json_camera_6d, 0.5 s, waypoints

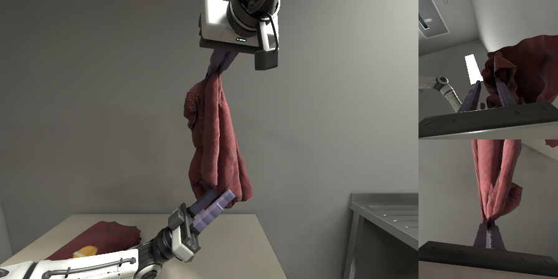R 14 -184 379, -26 4 97, -97 4 -26, 8. L 43 139 379, 76 -64 11, -26 -14 96, 44. Base. Head -5 8. Camera 614, 0 -99 -14
{"right": {"position": [0.014, -0.184, 0.379], "rotation": [0.049, 0.998, -0.026, -0.966, 0.040, -0.256], "gripper": 0.008}, "left": {"position": [0.043, 0.139, 0.379], "rotation": [0.600, 0.754, 0.268, -0.256, -0.137, 0.957], "gripper": 0.044}, "base": [0.000, 0.000, 0.000], "head": [-0.086, 0.140]}

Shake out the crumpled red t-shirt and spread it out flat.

{"right": {"position": [0.014, -0.185, 0.379], "rotation": [0.049, 0.999, -0.024, -0.965, 0.041, -0.258], "gripper": 0.004}, "left": {"position": [0.042, 0.139, 0.379], "rotation": [0.599, 0.754, 0.268, -0.256, -0.137, 0.957], "gripper": 0.000}, "base": [0.000, 0.000, 0.000], "head": [-0.086, 0.143]}
